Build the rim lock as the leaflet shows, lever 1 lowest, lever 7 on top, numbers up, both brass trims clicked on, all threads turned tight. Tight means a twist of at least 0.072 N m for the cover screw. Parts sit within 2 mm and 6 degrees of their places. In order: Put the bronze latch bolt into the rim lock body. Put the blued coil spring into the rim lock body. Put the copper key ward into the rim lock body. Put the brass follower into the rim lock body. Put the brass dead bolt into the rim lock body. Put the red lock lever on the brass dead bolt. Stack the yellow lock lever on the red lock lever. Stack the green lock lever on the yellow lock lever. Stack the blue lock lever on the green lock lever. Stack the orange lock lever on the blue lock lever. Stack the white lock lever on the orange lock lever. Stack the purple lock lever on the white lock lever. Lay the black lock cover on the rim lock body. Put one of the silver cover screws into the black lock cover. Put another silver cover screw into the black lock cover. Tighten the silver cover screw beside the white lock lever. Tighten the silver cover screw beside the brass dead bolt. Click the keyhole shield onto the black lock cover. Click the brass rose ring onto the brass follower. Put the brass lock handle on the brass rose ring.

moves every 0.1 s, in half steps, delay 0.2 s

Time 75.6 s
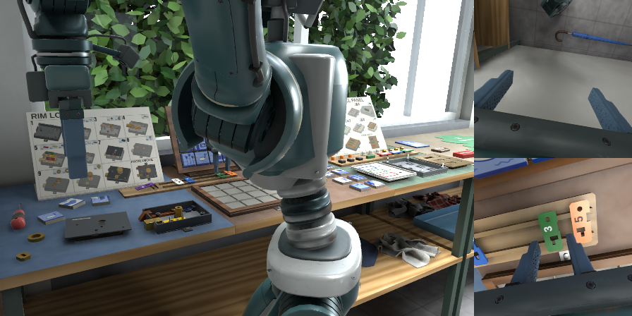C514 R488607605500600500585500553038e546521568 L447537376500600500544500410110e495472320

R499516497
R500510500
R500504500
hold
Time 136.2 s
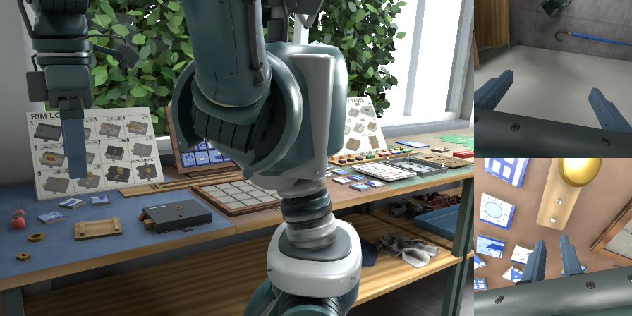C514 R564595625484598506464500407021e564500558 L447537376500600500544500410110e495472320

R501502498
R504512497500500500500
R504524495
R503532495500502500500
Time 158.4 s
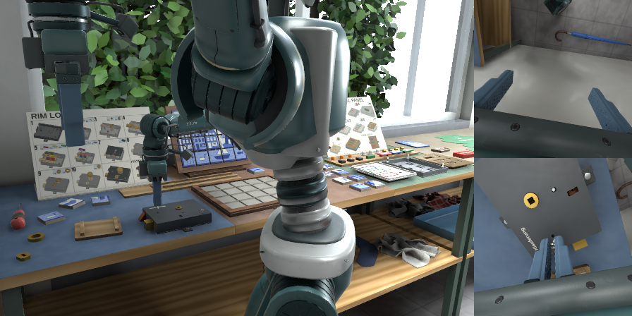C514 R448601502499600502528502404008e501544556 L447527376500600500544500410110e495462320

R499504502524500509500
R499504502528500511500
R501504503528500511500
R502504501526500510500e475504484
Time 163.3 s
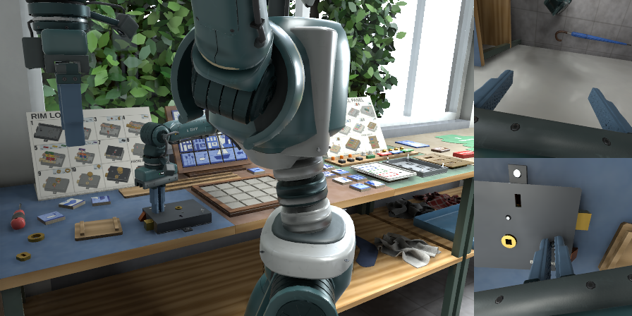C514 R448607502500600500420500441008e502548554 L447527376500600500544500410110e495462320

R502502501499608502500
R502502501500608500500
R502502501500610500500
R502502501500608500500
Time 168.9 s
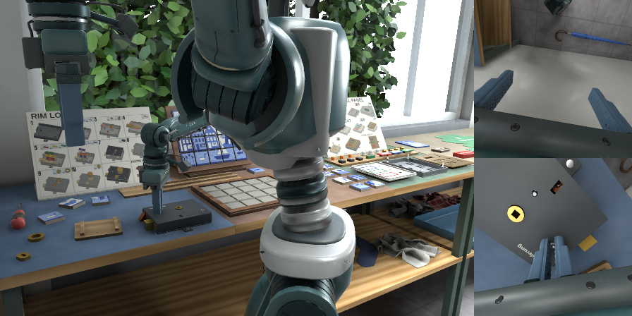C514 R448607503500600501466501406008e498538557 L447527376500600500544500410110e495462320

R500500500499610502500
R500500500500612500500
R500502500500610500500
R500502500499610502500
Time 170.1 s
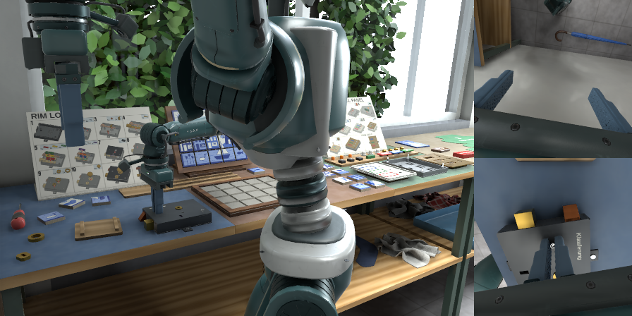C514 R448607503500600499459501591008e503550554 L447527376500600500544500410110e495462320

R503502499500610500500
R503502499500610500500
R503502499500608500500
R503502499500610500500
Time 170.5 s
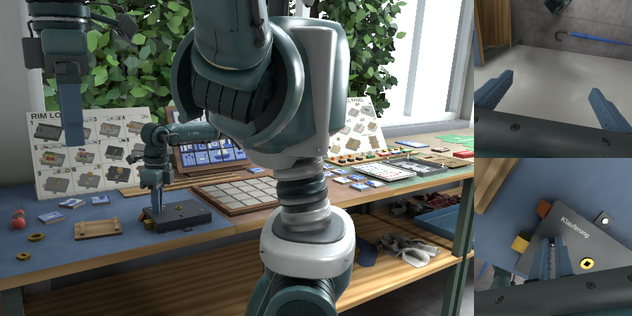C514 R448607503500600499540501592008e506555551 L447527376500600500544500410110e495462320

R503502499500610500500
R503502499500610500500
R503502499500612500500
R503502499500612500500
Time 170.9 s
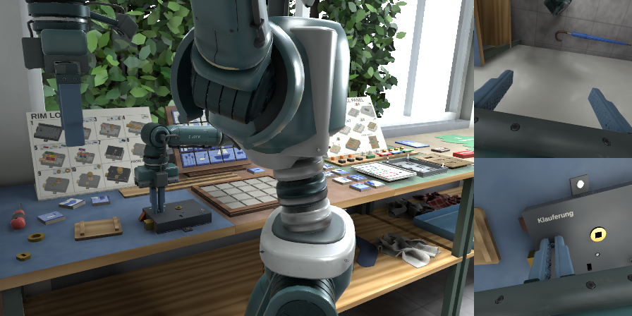C514 R448607503500600499597500523008e508560547 L447527376500600500544500410110e495462320

R503502499500606500500
R503502499502588501500
R503502499502566501500
R503502499500536500500
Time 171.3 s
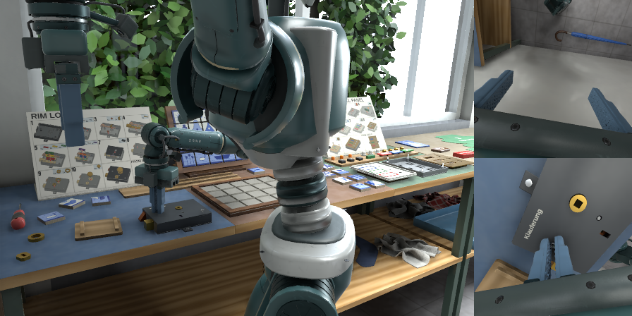C514 R448607503500600500586500449008e511566542 L447527376500600500544500410110e495462320

R503502499500512500500
hold
hold
R503502499500474500510
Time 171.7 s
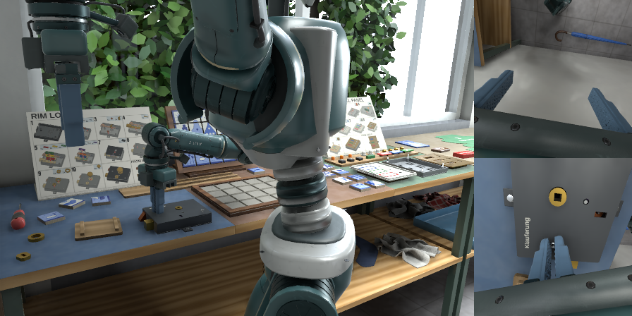C514 R448607503499600500576500435008e511568540 L447527376500600500544500410110e495462320

R501502498501446498506
R501502498501418498500
R500502500500398500500
R502502501500392500500
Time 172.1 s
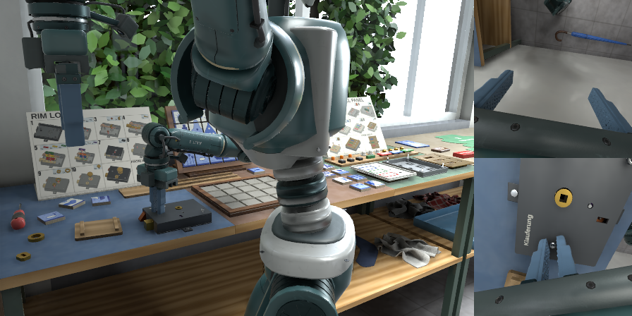C514 R448607502500600500590500457014e510565543 L447527376500600500544500410110e495462320

R501502503500392500500
R501502503500390500500
R499502502500390500500
R499502502500390500500
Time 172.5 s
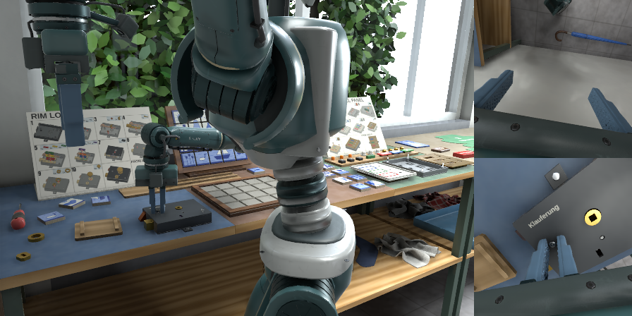C514 R448607502500600500594500535014e507558549 L448527376500600500544500410110e495462320

R500502500500392500500
R502502501501392498500
R502502501501392498500
R502502501500392500500
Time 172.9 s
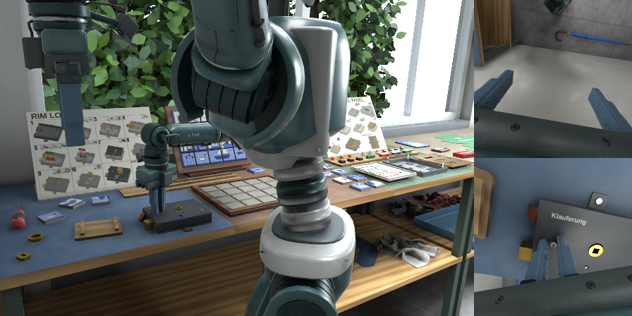C514 R448607502500600500528500596014e505553552 L447527376500600500544500410110e495462320

R503502499498392499500
R503502499501390498500
R500502500501390498500
R502502501501392498500
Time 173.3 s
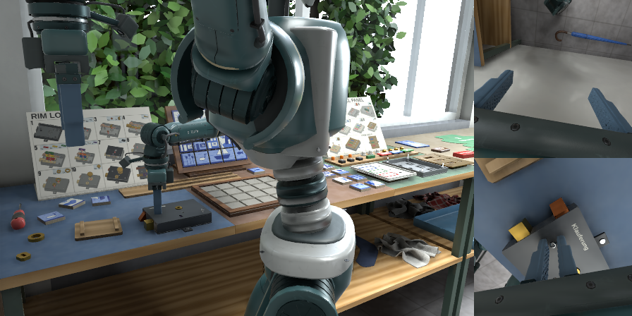C514 R448607503500600500449500586014e502548554 L447527376500600500544500410110e495462320

R502502501500392500500
R502502501500390500500
R502502501501392498500
R501502503501392498500
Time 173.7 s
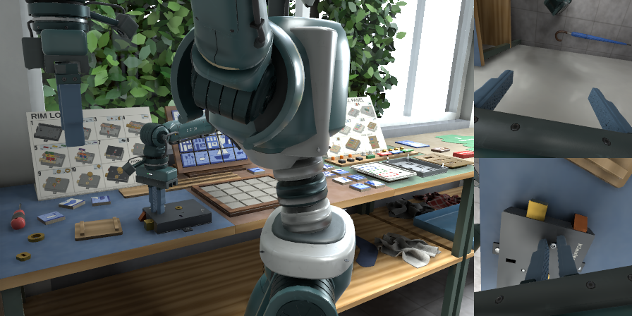C514 R448607502500600500405500531014e500544556 L447527376500600500544500410110e495462320

R499502502500390500500
R499502497500392500500
R502502496501392498500
R501502498501390498500
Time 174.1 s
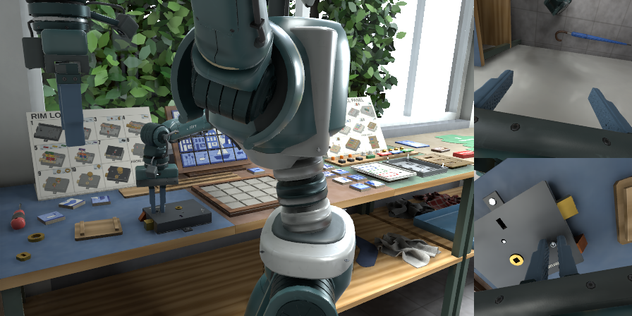C514 R448607503500600501412500452014e499540557 L447527376500600500544500410110e495462320

R501502498499390497500
R503502499499390497500
R503502499501394498486
R500500500500412500500
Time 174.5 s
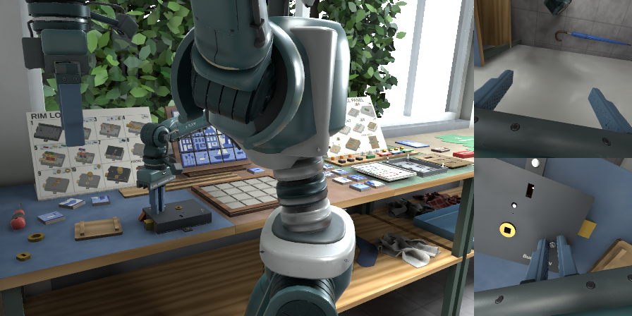C514 R448607503500600500486500401014e497536558 L447527376500600500544500410110e495462320

R500502500500438500500
R500502500500488500500
R500502500500538500500
R500502500500578500500
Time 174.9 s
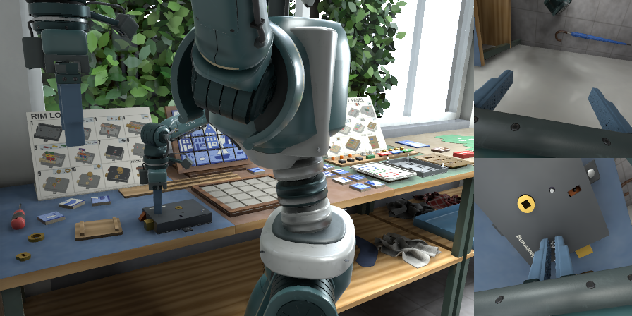C514 R448607503500600500530500405008e496535558 L448527376500600500544500410110e495462320

R500502500500602500500
R500502500500612500500
R500502500500612500500
R500500500500614500500
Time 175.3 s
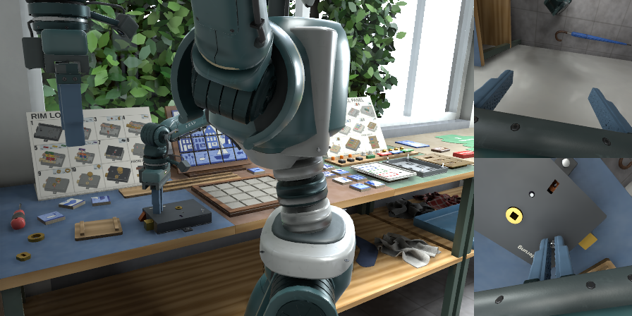C514 R448607503500600500462500408008e498538557 L447527376500600500544500410110e495462320

R500500500502612501500
R500500500502612501500
R500502500502612501500
R500502500502612501500
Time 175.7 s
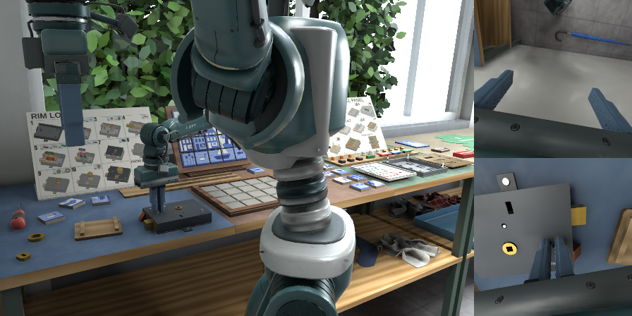C514 R448607503500600500410501457008e499542556 L447527376500600500544500410110e495462320

R500502500500610500500
R500502500500610500500
R500502500502610501500
R500502500502608501500
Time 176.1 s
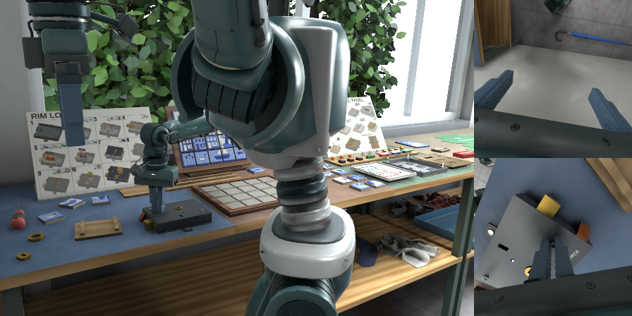C514 R448607503501600500408501538008e501546555 L447527376500600500544500410110e495462320

R501502498500610500500
R503502499500610500500
R503502499500612500500
R501502498500610500500
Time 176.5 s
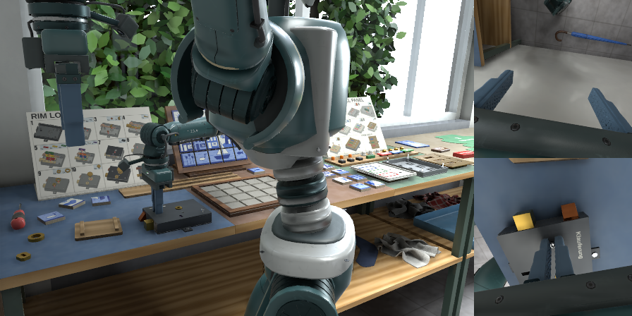C514 R448607503500600499466501594008e504550553 L447527376500600500544500410110e495462320

R501502498500610500500
R501502498500610500500
R503502499500608500500
R503502499500610500500
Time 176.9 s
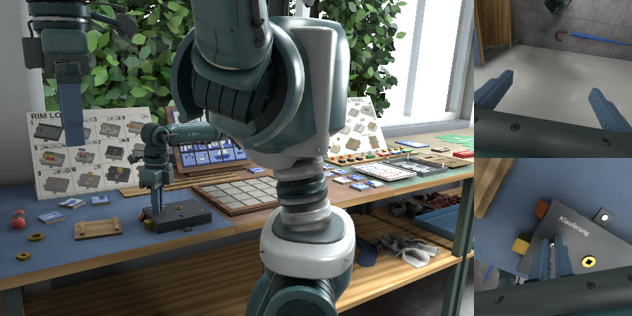C514 R448607503500600499555501583008e506555551 L447527376500600500544500410110e495462320

R503502499500608500500
R501502498500608500500e510522483
R503502499500610500500
R503502499500610500500
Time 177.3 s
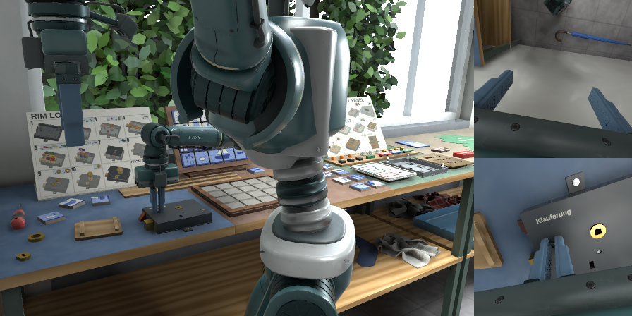C514 R448607503500600500596500527008e508561547 L447527376500600500544500410110e495462320

R503502499500608500500
R503502499500590500500
R503502499500566500500
R503502499500536500500
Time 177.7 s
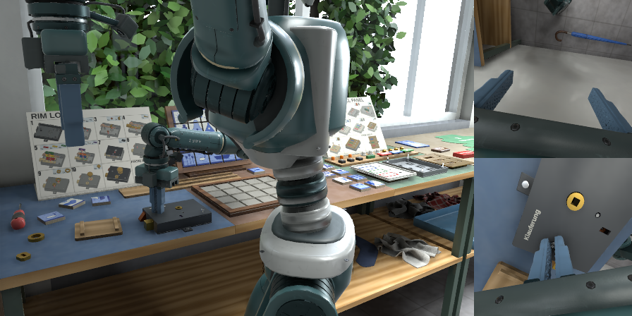C514 R448607503500600500586500449008e511567541 L447527376500600500544500410110e495462320

R503502499500512500500
hold
hold
R503502499500474500510
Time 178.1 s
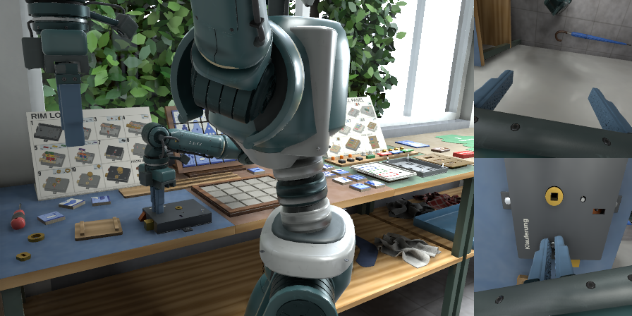C514 R448607503499600500572500430008e512568540 L447527376500600500544500410110e495462320

R503502499500444500506
R503502499501416498500
R501502503501400498500
R498502504500390500500
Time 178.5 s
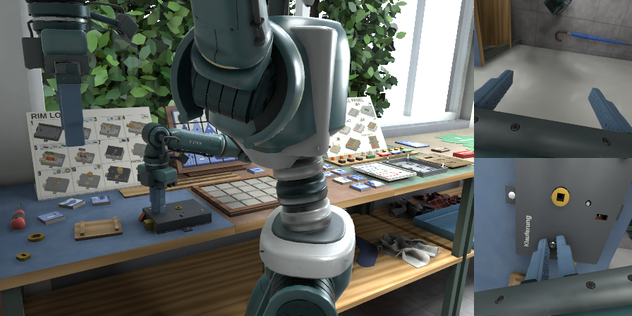C514 R448607502500600499588500452014e510565543 L447527376500600500544500410110e495462320

R500502500500390500500
R501502498500390500500
R499502502500390500500
R500502500498388499500
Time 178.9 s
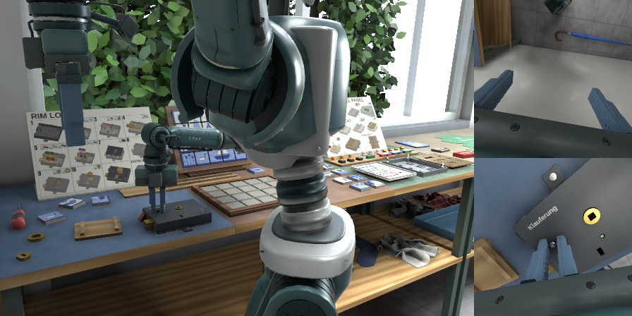C514 R448607502500600500595500530014e507558548 L447527376500600500544500410110e495462320

R501502498501390498500
R500502500500390500500
R501502498498390499500
R502502501501388498500
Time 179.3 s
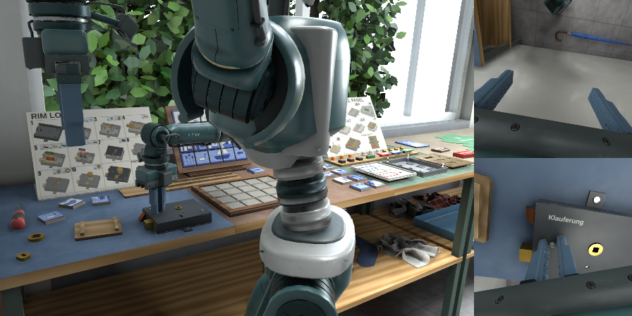C514 R448607502500600500542500591014e505553552 L447527376500600500544500410110e495462320

R502500501501388498500
R503502499501390498500
R500502500500390500500
R502502501498390499500
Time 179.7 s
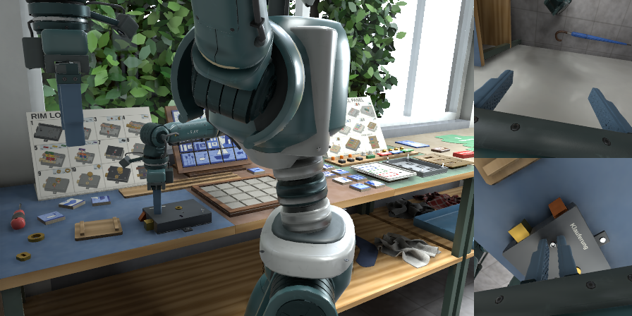C514 R448607503501600500461500592014e502548554 L447527376500600500544500410110e495462320

R502502501501392498500
R501500503501390498500
R500502500500390500500
R500502500500390500500
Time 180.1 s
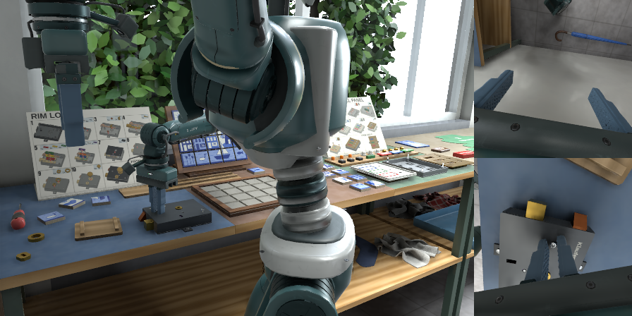C514 R448607502500600500406500534014e500544556 L447527376500600500544500410110e495462320

R499502497500390500500
R499500502501388498500
R500502500501388498500
R500502500500388500500
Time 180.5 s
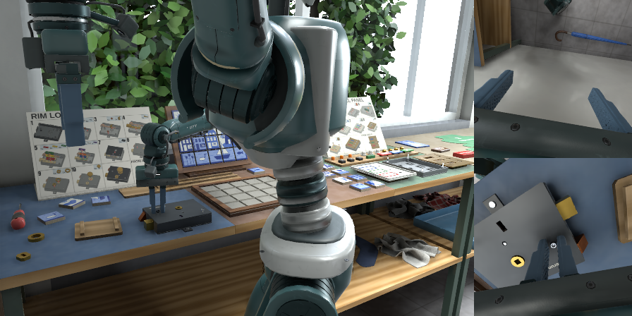C514 R448607503500600501416500445014e499540557 L447527376500600500544500410110e495462320

R501502498501390498500
R501502498501390498500
R503502499501394498486
R502502501501410498500
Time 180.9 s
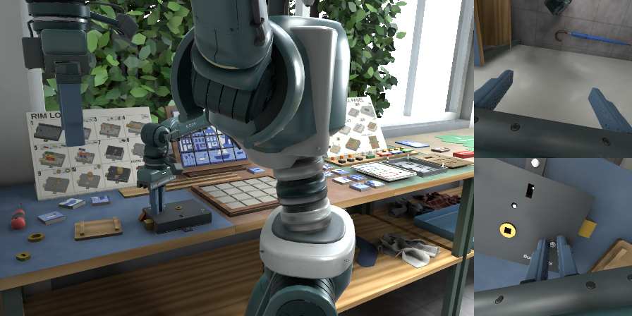C514 R448607503499600501474500403014e497536558 L447527376500600500544500410110e495462320

R502502501501436498500
R503502499500488500500
R502502501500540500500
R502502501500578500500
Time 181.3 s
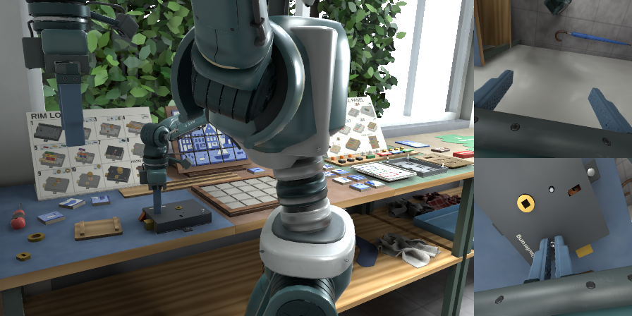C514 R448607503499600500527501404008e496535558 L447527376500600500544500410110e495462320

R503502499500602500500
R503502499500610500500
R503502499500612500500
R503502499499614502500
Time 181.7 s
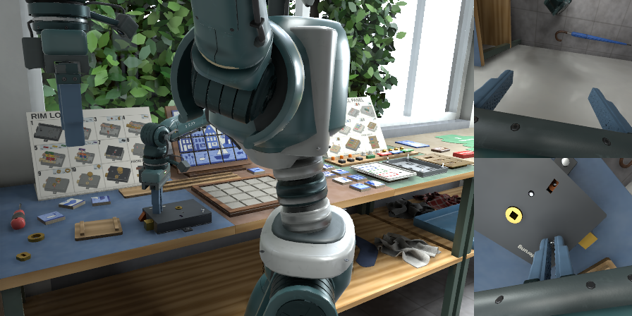C514 R448607503500600501461501408008e497538557 L447527376500600500544500410110e495462320

R503502499499614502500
R503502499500612500500
R501502498498614499500
R501502498500612500500
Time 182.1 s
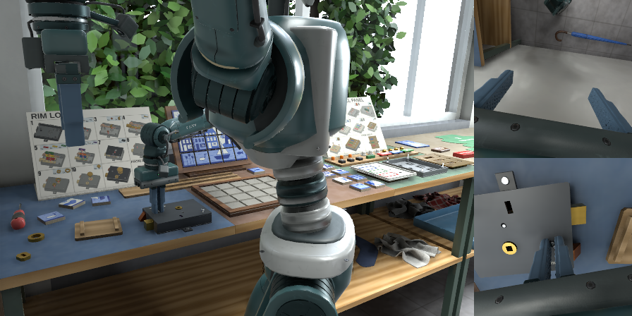C514 R448607503500600501406500467008e499541556 L447527376500600500544500410110e495462320

R501502498500614500500
R501502498499614502500
R501502498499614502500
R501502498500612500500
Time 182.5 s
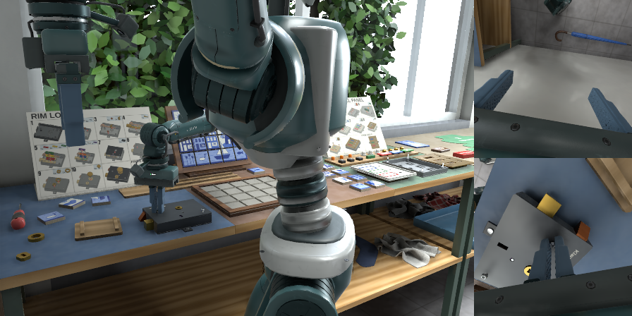C514 R448607503501600500407500538008e501546555 L447527376500600500544500410110e495462320

R501504498500612500500e507516494
R501504498499614502500
R501504498499612502500
R500504500500612500500
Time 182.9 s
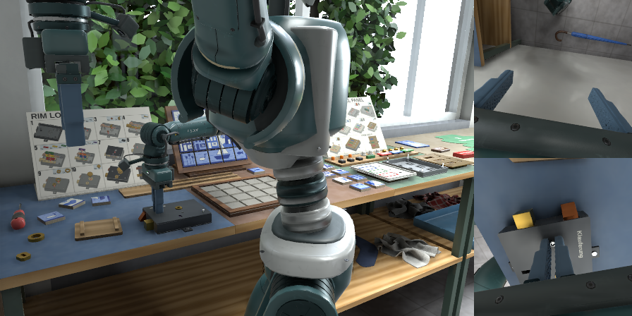C514 R448607503501600500465500594008e503549554 L447527376500600500544500410110e495462320

R500504500500612500500
R500504500500614500500
R500504500500612500500
R500504500500612500500
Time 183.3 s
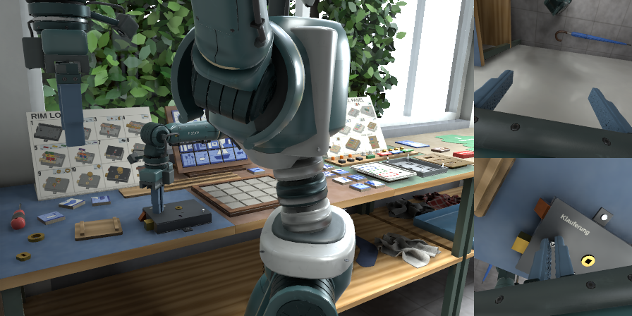C514 R448607502500600500546500589008e505554551 L447527376500600500544500410110e495462320

R500504500499612502500
R500504500499612502500
R502504501500614500500
R502504501500614500500
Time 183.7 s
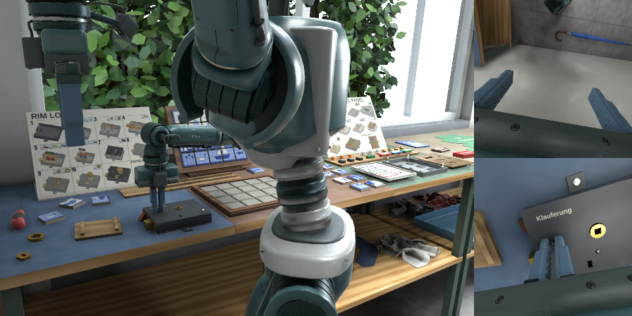C514 R448607502499600499596501527008e508560547 L447527376500600500544500410110e495462320

R502504501500608500500
R502504501500590500500
R502504501500570500500
R504504502500542500500
